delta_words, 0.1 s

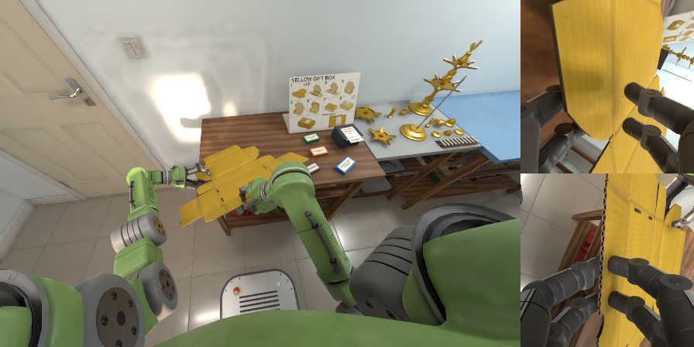R -33 512 258, -38 87 32, -52 -49 70, 0, tips 18 -6 146, 18 7 146, -18 7 146, -18 -7 145. L -253 676 457, 85 42 32, 27 -86 43, 29, tips 18 22 147, 18 -23 147, -18 -21 147, -18 23 147. Base. Head -8 55. Camera 1515, 0 82 57, 100 0 0

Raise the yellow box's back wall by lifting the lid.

R right 0 tipaway 0t500522487i500469481m500470481r500530480 L right 23 away 14 tipaway 0 close 9t500495500i500505500m500506500r500495500 B500500500
